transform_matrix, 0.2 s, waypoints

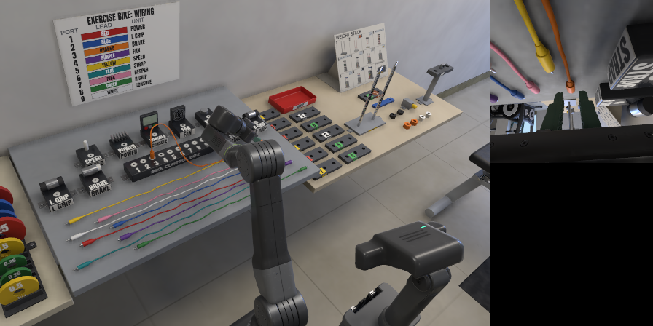R 624 -336 37, -1 -74 -67, 100 -1 0, 21. Base. Camera -215 483 974, 54 -50 -68, -60 -79 12
matrix: 0.007 1.000 -0.009 0.624 0.670 -0.011 -0.743 -0.336 -0.743 -0.001 -0.670 0.037; gripper: 0.021
base: 0.000 0.000 0.000

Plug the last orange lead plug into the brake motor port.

matrix: 0.010 1.000 -0.006 0.625 0.677 -0.011 -0.736 -0.351 -0.736 0.003 -0.677 0.026
base: 0.001 0.000 -0.001
